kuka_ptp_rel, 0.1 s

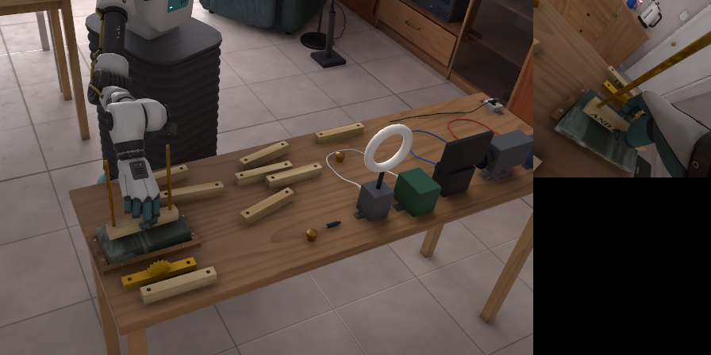R joints 52 38 67 21 -74 1, 611 -584 70, -1 -13 -99, 95 -32 4, 19, tips 13 32 126, 23 67 126, 3 66 124, -10 40 66, -22 39 60. Torso joints 209. Base. Camera 1366 -1162 968, -46 62 -63, 76 64 8

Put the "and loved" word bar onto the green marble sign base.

PTP_REL {A1 -0.15, A2 -0.08, A3 -0.08, A4 -0.05, A5 0.22, A6 0.04}
GRIP(4.5)
